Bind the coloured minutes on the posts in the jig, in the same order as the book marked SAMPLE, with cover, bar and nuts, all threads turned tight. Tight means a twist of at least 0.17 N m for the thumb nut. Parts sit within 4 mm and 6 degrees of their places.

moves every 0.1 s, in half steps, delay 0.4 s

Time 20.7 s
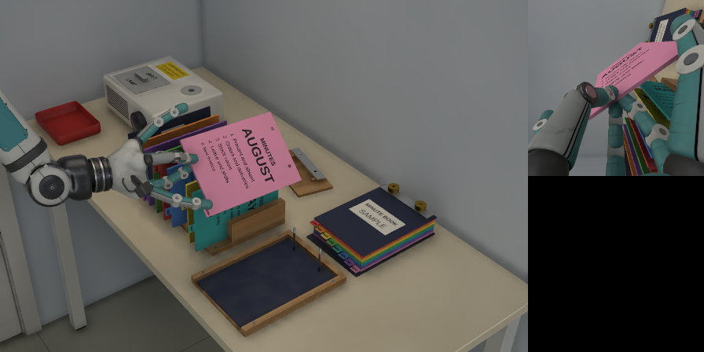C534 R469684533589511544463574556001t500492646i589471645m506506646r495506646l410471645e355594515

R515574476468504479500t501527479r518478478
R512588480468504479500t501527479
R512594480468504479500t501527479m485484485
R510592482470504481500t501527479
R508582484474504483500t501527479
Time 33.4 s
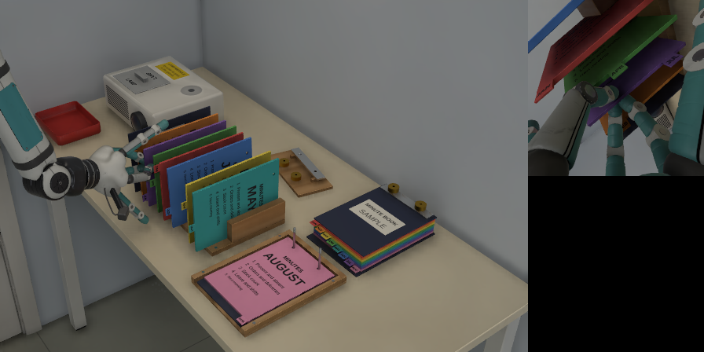C534 R440721584562535570425500566001t500492645i607465634m505507646r494506647l392465634e363605536

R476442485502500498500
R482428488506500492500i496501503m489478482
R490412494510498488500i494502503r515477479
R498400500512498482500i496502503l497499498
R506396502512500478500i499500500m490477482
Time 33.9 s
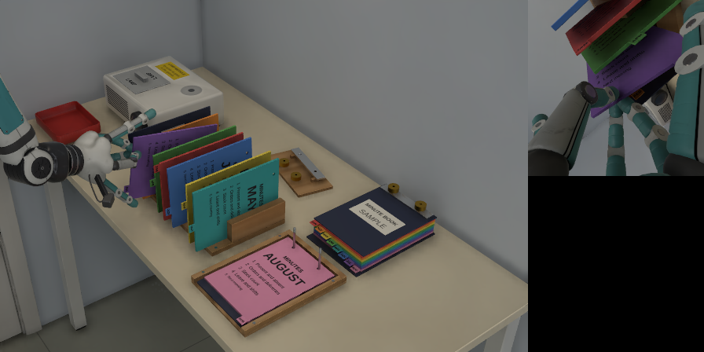C534 R434709579563535570425500567000t500493645i599468640m503507646r495507647l402468642e356593533

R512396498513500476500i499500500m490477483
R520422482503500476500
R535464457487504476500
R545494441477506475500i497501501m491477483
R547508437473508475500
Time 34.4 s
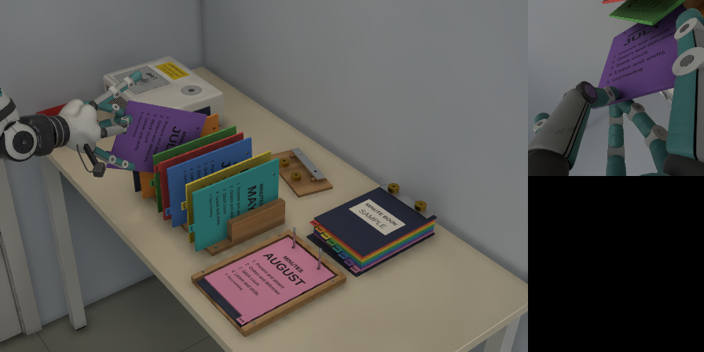C534 R433685578566521572426504567000t500492645i595469643m503507645r495507647l403469642e346581531

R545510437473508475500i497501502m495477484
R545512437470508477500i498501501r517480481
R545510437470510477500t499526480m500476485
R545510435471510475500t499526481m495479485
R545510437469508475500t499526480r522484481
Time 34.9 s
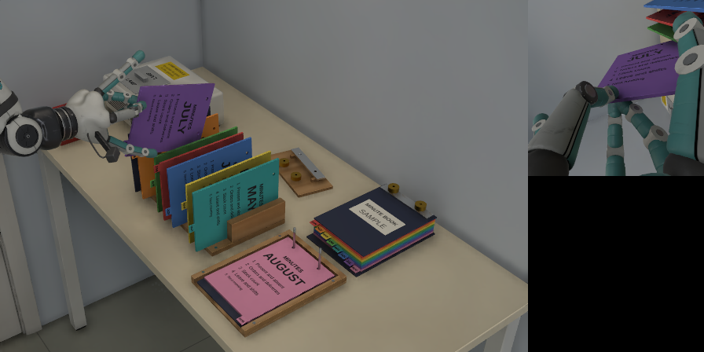C534 R443676567572515568431529567000t500492645i591470644m500507645r493505646l402468641e344580526

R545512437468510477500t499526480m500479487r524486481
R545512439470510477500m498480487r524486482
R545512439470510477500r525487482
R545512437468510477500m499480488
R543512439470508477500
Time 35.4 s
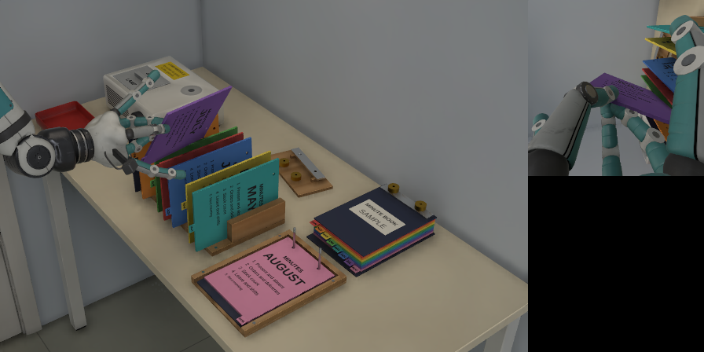C534 R455679552579516559443556560006t500492646i589471645m492508642r487500646l402468641e349585520

R539522443470508477500r527490484
R535538449470510477500
R531552459471510475500
R523572466471508475500r527489483
R517586472470508477500
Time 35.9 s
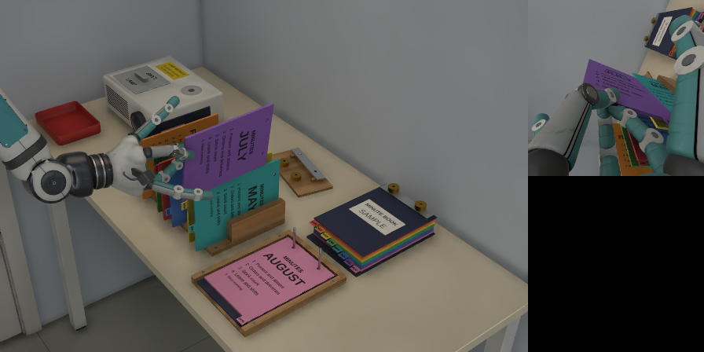C534 R469683533587513548464583542006t500495644i589471645m490507640r484496644l402468641e355593515

R513596476472508477500
R510596480474508477500
R510592482474508479500
R508576486478506484500
R504560490484504488500
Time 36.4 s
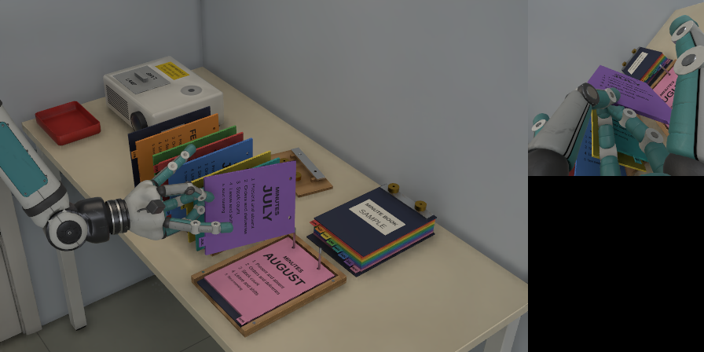C534 R478701522592507539485597518007t500495644i589471645m490506640r483496644l402468641e364612510

R502538492490504492500
hold
R498504500
R498502500500500502500r528491484
hold
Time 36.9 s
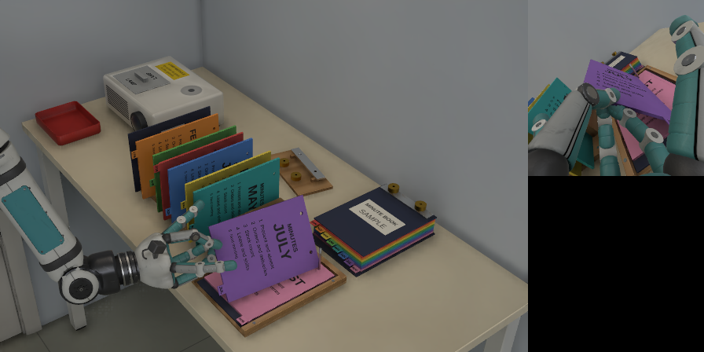C534 R481723517594499533502600497007t500495644i589471645m490506640r484495643l402468641e370637508

hold
hold
R486498490t500520485m502485493r526494488
R474496481t500518487m504487494r525496490
R468496477t500516488m505488495r524497491
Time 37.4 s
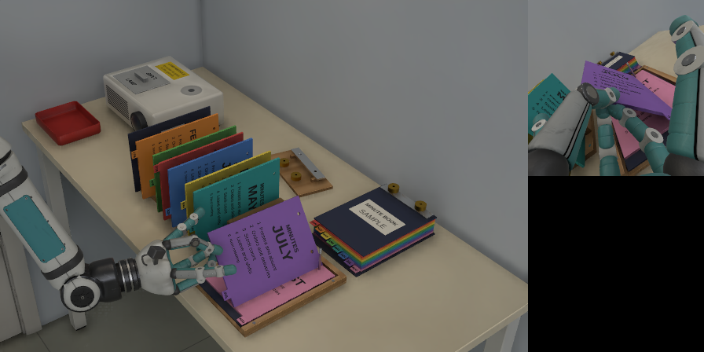C534 R481725517594497533505600495007t500494644i589471645m490505640r483495643l402468641e370640508

R470502481498500504500t500515489m505489496r523498492
R480506488496500508500t500514490m505489497r522498493
R492510496496500508500m505489497r521499493
R498514500496502508500t500514490m505490497
R500514500494502508500t500514491r520499494
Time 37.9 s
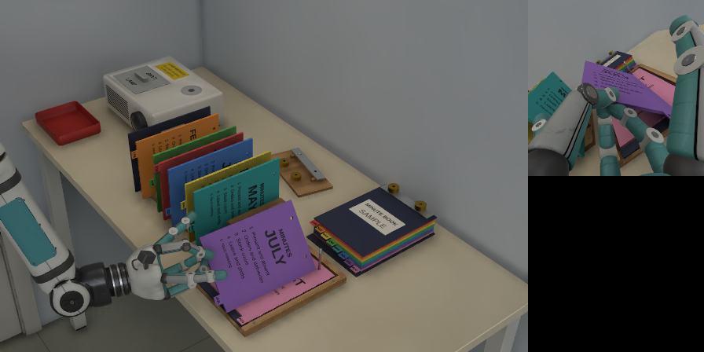C534 R477725513594498533504600495007t500493645i589471645m491506640r484496644l402468641e369638506

R500514498494502510500m505491497r520500494
R500514498494500508500r519499494
R498510500494500508500r519497493
R498510500496500510500m502489496r518496493
R498510502496500508500t500514491r518495492
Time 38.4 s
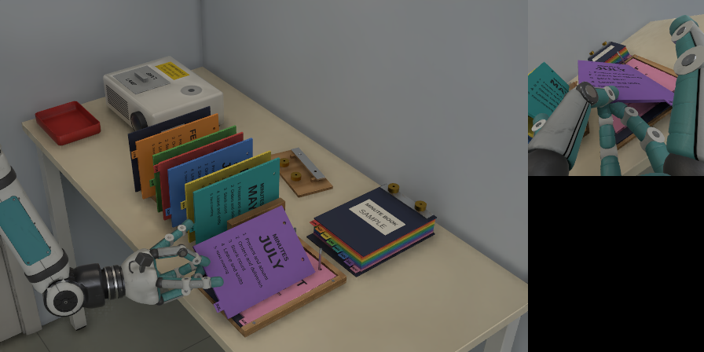C534 R475729512594507533497599490006t500492646i589471645m493506642r484497645l402468641e369636505

R498512500494500508500
R498512500494500508500m501489495r517493492
R498512500494500508500
R498512500494500508500
R500510500494500508500t501513491r516491490
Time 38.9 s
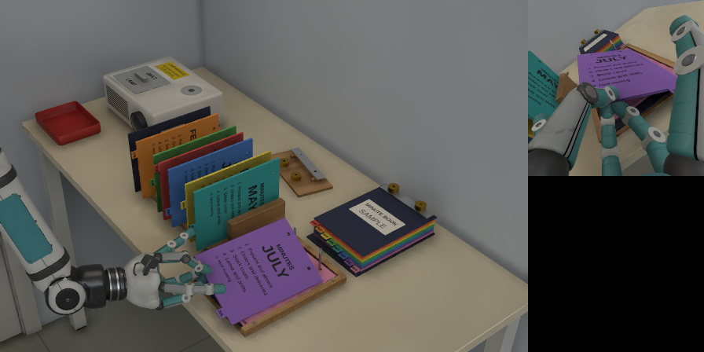C534 R475733512593515532490598485005t500492646i589471645m495507643r485500646l402468641e369635505

R500510500496500508500
R498512500496500508500
R498514500494502508500t501513491m499489494r514489490
R498512500494502508500t501513492
R498506500t501513492m498490494
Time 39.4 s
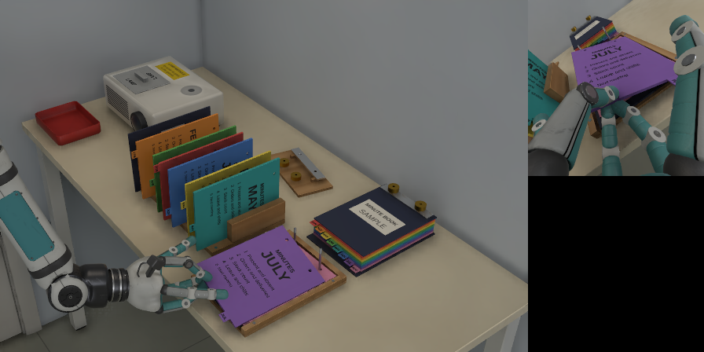C534 R475738512592524532482596479005t500492646i589471645m495508643r485502647l402468641e369634505

Rt501513492r513488490
Rt502514492
Rt502513492r513487489
Rt501510494m498493495r510490492l499500499
Rt500504498m499497499r503496498
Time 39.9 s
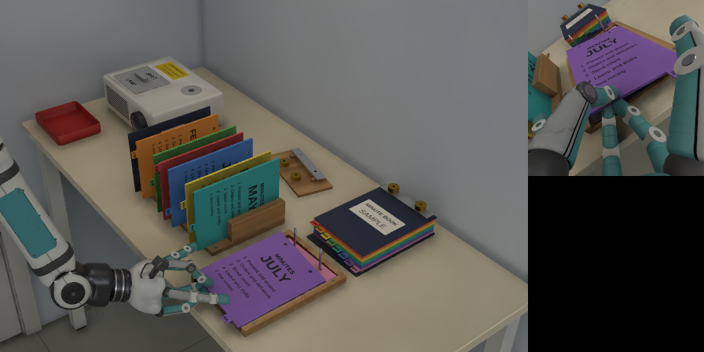C534 R475741512590530530477594475005t500491646i589471645m496508644r485502647l402468641e369634506

Rt500499500m501500500r500501500l499500500
Rm501500500
Rt500499499m501500499r500500499
Rt500499499m501500499r500500499
Rt500497499m502502499r499502499l500500501
Rt500494500i508497496m506504501r500506499l495498497
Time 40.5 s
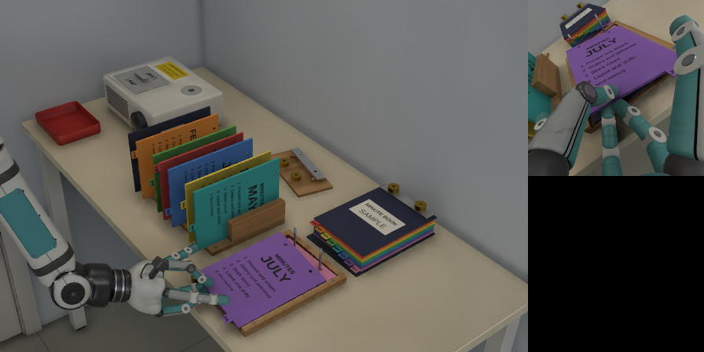C534 R475741512590530530477594475008t500490646i589471645m496509644r484503648l404469643e369634506

Rt500494500i515495491m509504502r501506498l491497493
Rt500497501i518494489m509503503r503506498l494498495
Rt500500501i514495490m506502502r507506499l490497492
Ri510497492m505500502r506503501l491497492
Rm505499501r504501501l492497493
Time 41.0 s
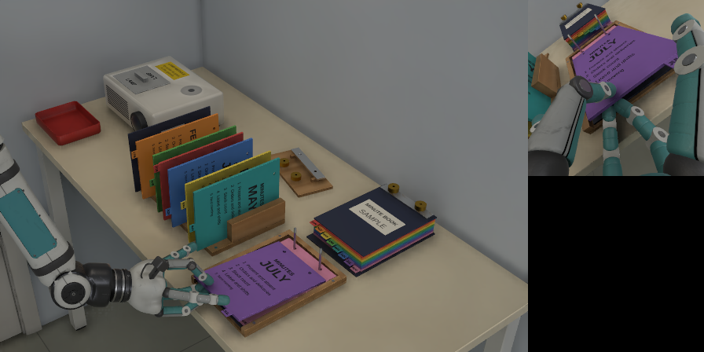C534 R475741512590531530476594475012t500486646i590471645m499511643r483507647l400468640e369634506

Rl494498494
Rm503499500l496499496
Rl496499496
Rm501499499l498499498
Rm500498499
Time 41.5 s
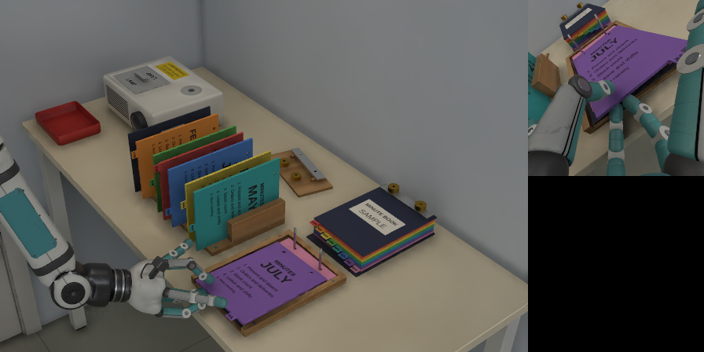C534 R475741512590531530476594476018t500484647i608465634m510514647r490514647l392465633e369634506

R502496498m499498499
R506496494
R508498492m498498499l496499496
R508498492
R510496494
R508496494m499499500l494498494
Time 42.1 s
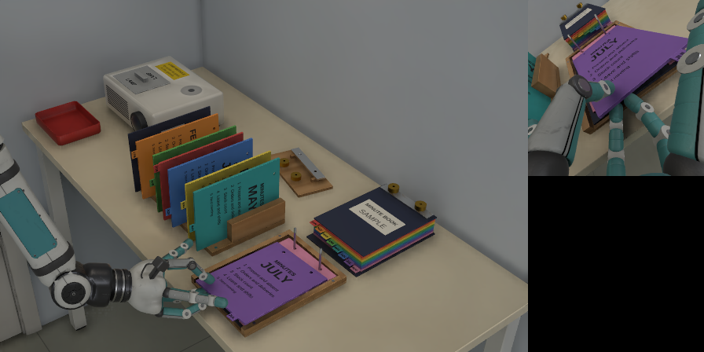C534 R476741512590531530476594476018t500484647i608465634m512513647r490514647l392465634e369634506

hold
hold
R498498500l496499496
Rm499500499l496499496
hold
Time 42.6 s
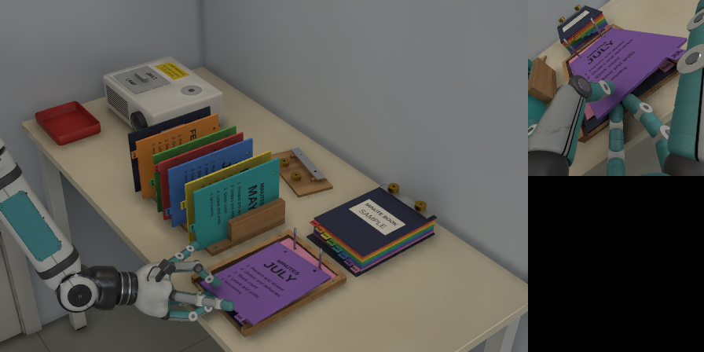C534 R479741510590530530476594476017t500484647i608465634m510513646r490514647l392465633e369636505

R502496500
R508496498
R510498498
R512496498m501499500
R512496498
R510498498
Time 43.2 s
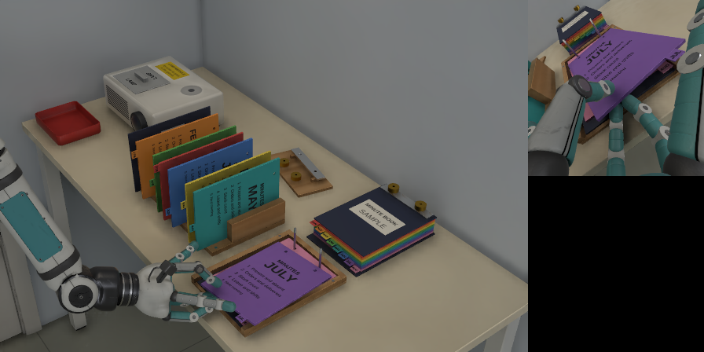C534 R479741509590531530476594476016t500484647i608465634m509513646r490514647l389464631e369636505

R506498498500500500500
R500498500
hold
Rm501499501
hold
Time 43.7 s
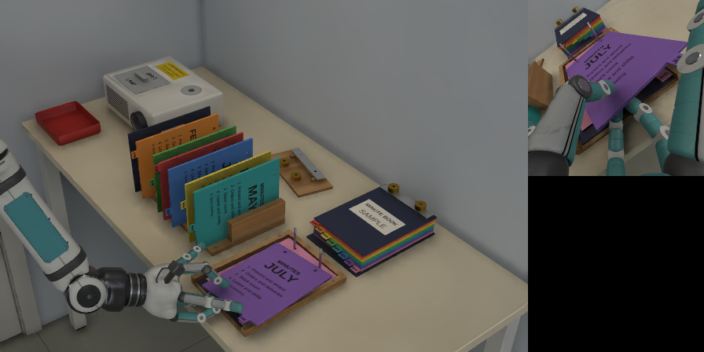C534 R483741509590531530476594476016t500484647i608465634m509513646r491513646l389464631e369638505

R498498496r500502501
R498498492
R498498488m500499499
R498498490r500502501
R496498494m499499499
hold
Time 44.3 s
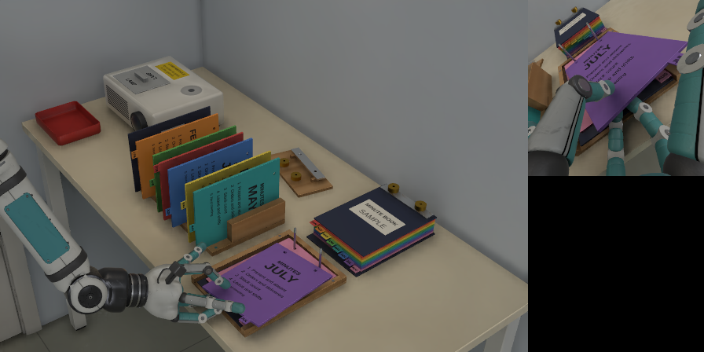C534 R483741508590531530476594476016t500484647i608465634m510513647r491512646l389464631e369639505

Rm499499499
R498496500
hold
Rr500501500
Rt500504500i505498495r502496500l498499498
Rt500505500m501500500r503495499
Rt500505500r503495499
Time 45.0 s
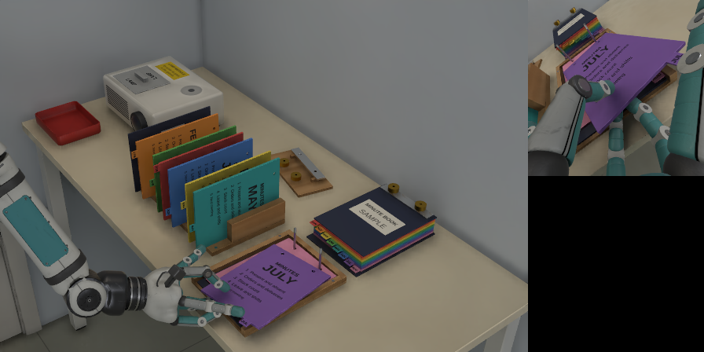C534 R483741507590531530476594476016t500484647i608465634m509513646r491514647l389464631e369639504

Rt500505500r504495499
Rt500505500r500499500
Rt500505500
Rt500505497i503499497m497497498r503495497
Rt500514489i501500499m491489492r510485489l501500500
Rt500523481i498501502m486481485r516478482l504501503
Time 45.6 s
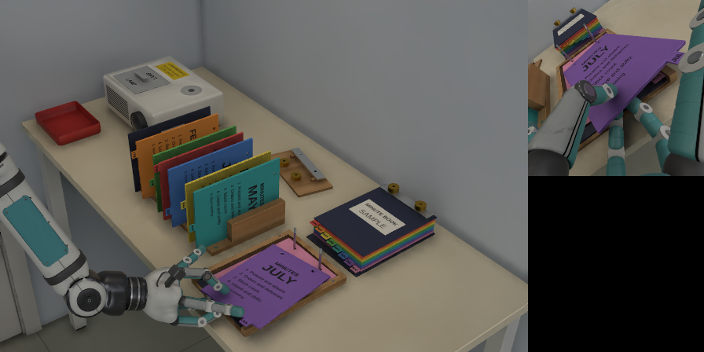C534 R483741507590531530476594476010t500489647i610464632m510513646r493510647l389464631e369639504

Rt500525479i495502504m486481484r516477480l506502505
R494494496t500524481i494502505m488482486l505502504
R486488492i494502504l503501502
R482482494502502496500i494502504l502501501
R482478502504504492500r514477480
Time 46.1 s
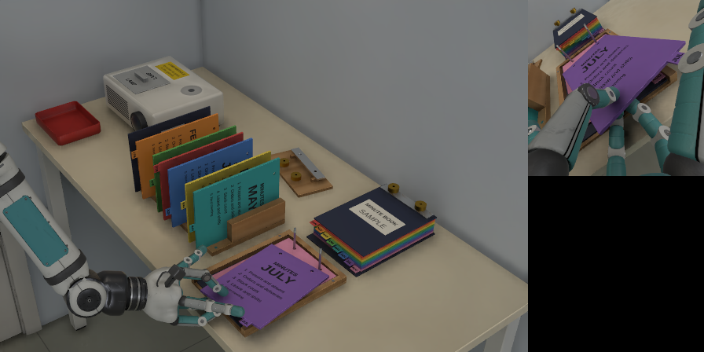C534 R483741507590531530476594476004t500493645i609465633m508511645r495509646l391465633e369639504

R486474508504508488500i494502504
R486474512506510486500i494502504l497499498
R488476514508510484500
R488476516508508484500
R488476516506508484500m488485488
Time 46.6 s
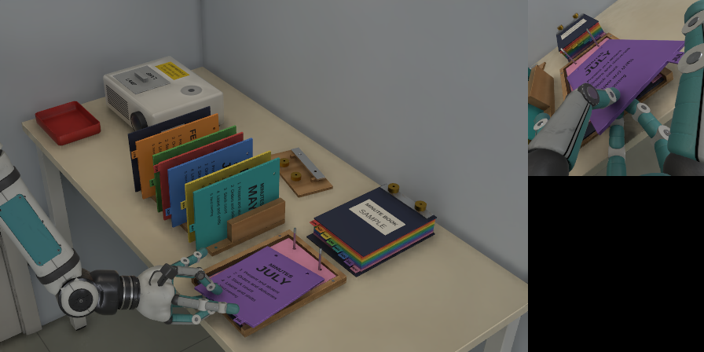C534 R481739505591529529478595477002t500494645i600468639m507510644r495509646l403469642e368636503

R488474516506510484500
R488476516508510484500m487486488r512477482
R488476516508510484500
R488478514508508484500
R490476514506508486500
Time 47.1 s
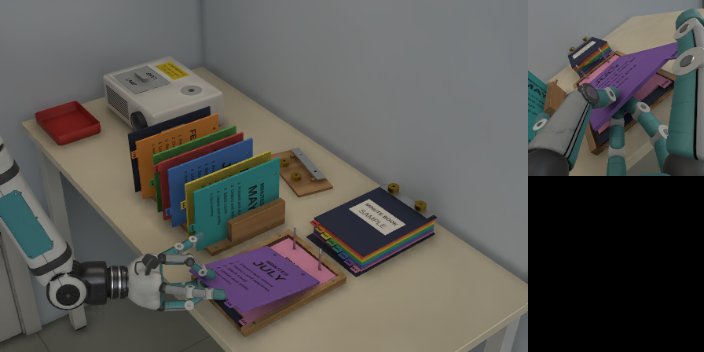C534 R477732509597514522490598485002t500493645i594470643m508508644r496508645l403469642e369634507

R492484510504506490500
R496490506
hold
R498496500500500498500m487487488r511476481
hold
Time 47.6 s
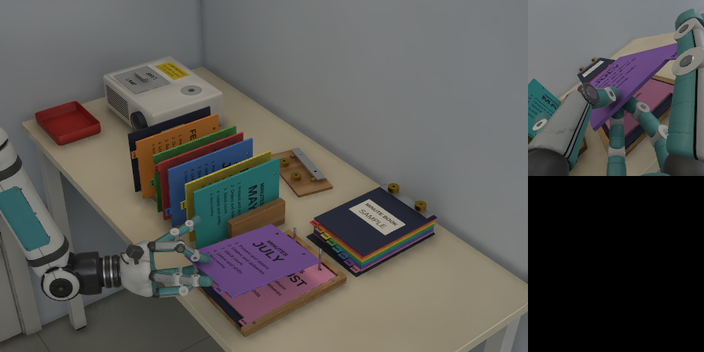C534 R475726513599500514501600492002t500493645i594470644m507508644r496508645l402469642e370634512

R496496498
R494496494t500526480m488487489 B503501500
R490496490 B506502500
R488498486 B509503500
R486498482m488484486 B511503500
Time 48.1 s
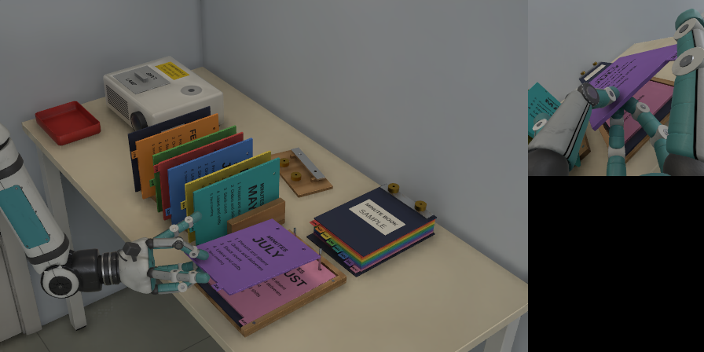C534 R475725513599498513503600493002t500493645i594470644m507508644r496508645l402469642e370634513

R484498478 B512504500
R482498478 B513504500
R482496478 B514504500
R484496478 B514504500
R484496480 B512504500
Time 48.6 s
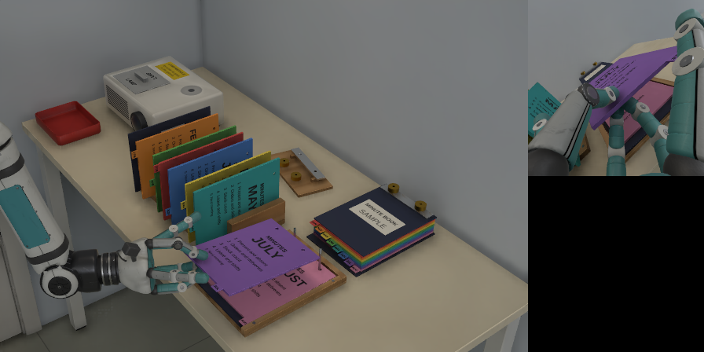C534 R474725513599498513503600493002t500493646i594470644m507508644r496508645l402469642e372633513

R484496482 B510503500
R488496484t500526479r510476482 B508502500
R494496490 B505501500
R496496496 B503501500
hold
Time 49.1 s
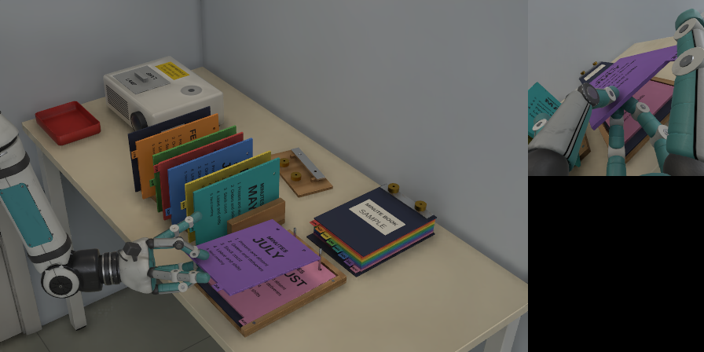C534 R475725513599498513503600493002t500493646i594470644m507508644r496508645l402469642e374632515

hold
hold
R510496508
R520498518
R526498523
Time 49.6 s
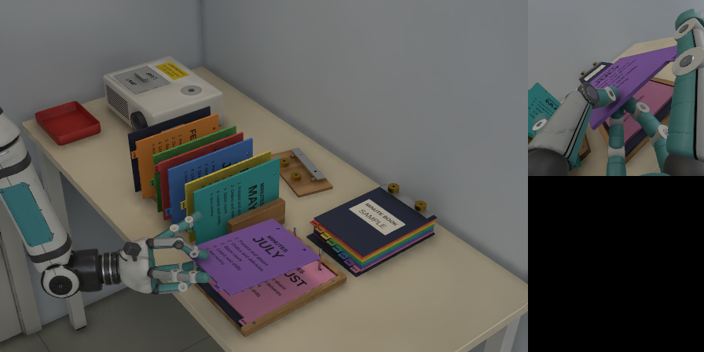C534 R475725513599498513503600493002t500493646i594470644m507508644r496507645l402469642e375632516

R526498523500502500500
R524498521
R520500518500502498500
R512504510
R502508504
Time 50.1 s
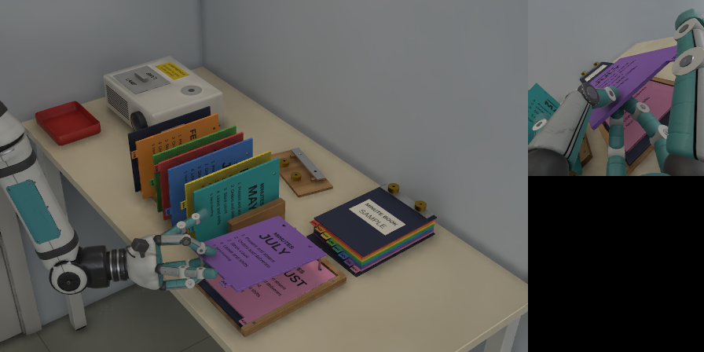C534 R479725516599498513503600493002t500493646i594470644m507508644r496507645l402469642e376633518

hold
R496500500
hold
hold
R498500500r509477483
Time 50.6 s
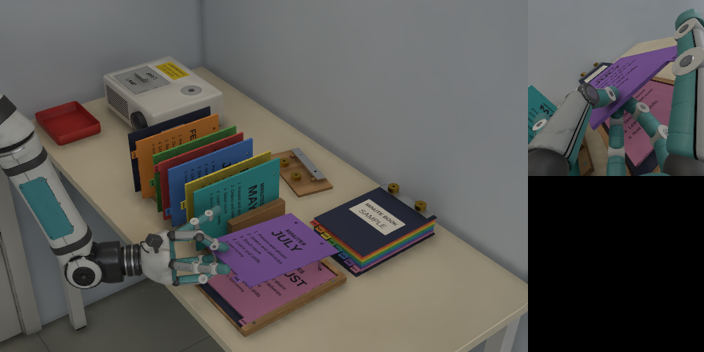C534 R483726520599497512504600493002t500493646i594470644m507508644r495507645l402469642e377636522

R498502500
R498506500
R498506500
R498510500
R498510500
